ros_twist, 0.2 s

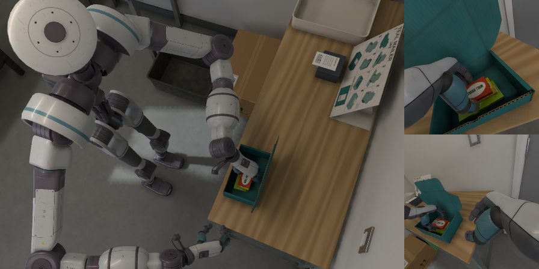R 600 -285 947, -11 72 -69, 99 15 0, 32, tips 21 32 153, 29 84 155, 6 84 154. L 629 2 830, 0 1 -100, -100 -4 -1, 54, tips 22 -20 153, 30 -94 154, 6 -94 155. Base. Camera 783 -402 2535, -23 28 -93, 91 39 -11

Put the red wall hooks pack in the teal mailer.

right_twist: {linear: {x: 0.000, y: 0.000, z: 0.000}, angular: {x: 0.00, y: 0.00, z: 0.00}}
right_gripper: {position: 0.032}
right_thumb: {thumb_x: 0.000, thumb_y: 0.000, thumb_z: 0.000}
right_index: {index_x: 0.000, index_y: 0.000, index_z: 0.000}
right_middle: {middle_x: 0.000, middle_y: 0.000, middle_z: 0.000}
left_twist: {linear: {x: 0.000, y: 0.000, z: 0.000}, angular: {x: 0.00, y: 0.00, z: 0.00}}
left_gripper: {position: 0.055}
left_thumb: {thumb_x: 0.000, thumb_y: 0.010, thumb_z: 0.000}
left_index: {index_x: 0.000, index_y: -0.010, index_z: 0.000}
left_middle: {middle_x: 0.000, middle_y: -0.007, middle_z: 0.000}
cmd_vel: {linear: {x: 0.000, y: 0.000}, angular: {z: 0.00}}
